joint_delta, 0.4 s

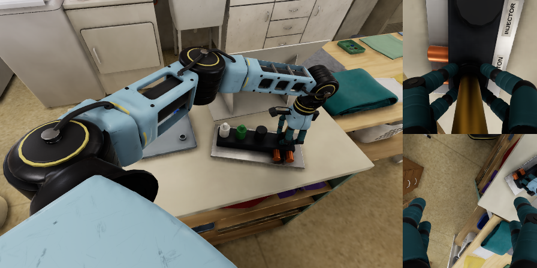R joints 138 7 -138 36 -33 110 108, 541 -180 488, 0 0 -100, 0 100 0, 112, tips 19 -66 131, 19 66 131, -19 66 131, -19 -66 131. L joints 83 20 -96 58 -92 80 81, 587 142 74, 0 2 -100, 75 67 1, 27, tips 19 21 130, 19 -22 131, -19 -20 130, -19 19 130. Torso joints 785. Base. Head 46 52. Camera 107 54 597, 42 44 -79, 72 -69 0

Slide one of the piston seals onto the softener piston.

L500500500500500500500507t500504500i500495500m500495500r500505500 B500500500 E500500
